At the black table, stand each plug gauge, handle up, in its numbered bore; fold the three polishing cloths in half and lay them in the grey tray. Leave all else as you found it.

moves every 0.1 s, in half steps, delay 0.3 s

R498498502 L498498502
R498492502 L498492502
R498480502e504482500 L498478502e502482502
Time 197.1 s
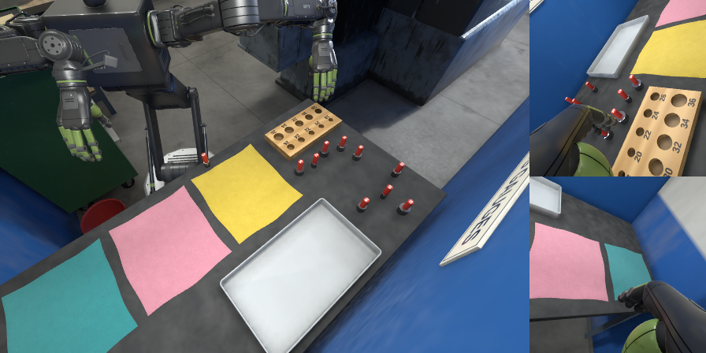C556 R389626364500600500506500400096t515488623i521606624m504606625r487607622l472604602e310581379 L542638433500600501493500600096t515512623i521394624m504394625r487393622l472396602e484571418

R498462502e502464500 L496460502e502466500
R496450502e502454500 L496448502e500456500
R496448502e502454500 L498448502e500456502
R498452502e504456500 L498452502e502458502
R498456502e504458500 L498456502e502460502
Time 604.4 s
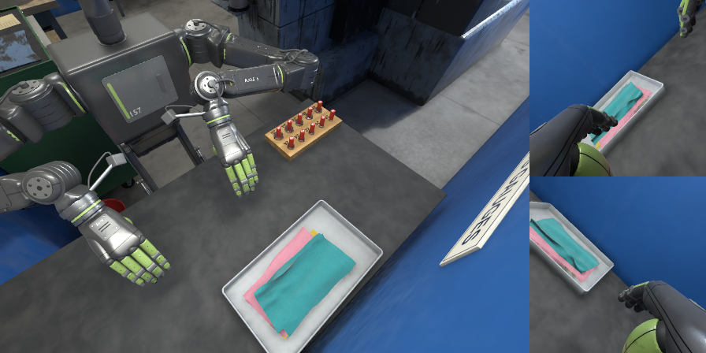C556 R435637290513598489578482440096t515488623i521606624m504606626r487607622l472605602e333599296 L478637340507599487453514587096t515512623i521396625m504394625r488393622l472396603e524608412

hold
hold
hold
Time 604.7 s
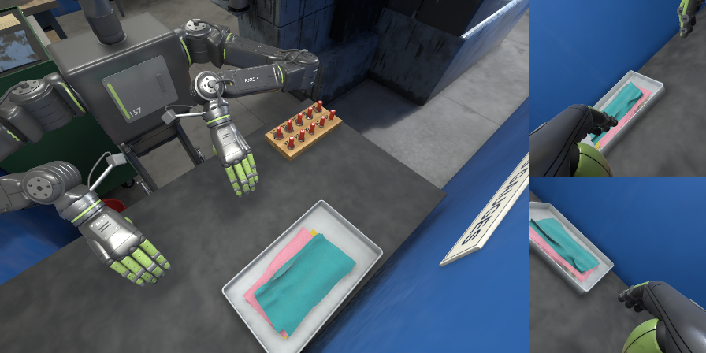C556 R435637290513598489578482440096t515488623i521606624m504606626r487607622l472605602e333599296 L478637340507599487453514587096t515512623i521396625m504394625r488393622l472396603e524608412

hold
hold
hold
hold
hold
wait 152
done
